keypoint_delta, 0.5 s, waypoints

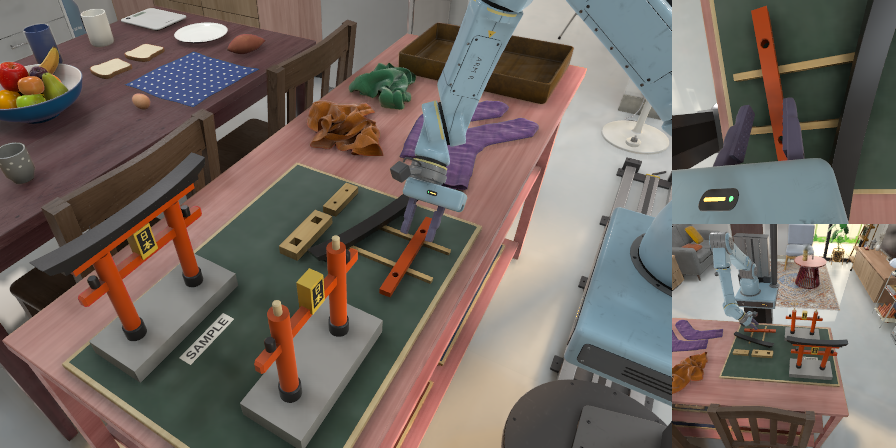R 115 597 666, -33 75 -58, -87 0 49, 35. Base. Camera 660, -2 66 75, 100 3 0

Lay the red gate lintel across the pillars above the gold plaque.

R493523484495500503505500497 B500500500
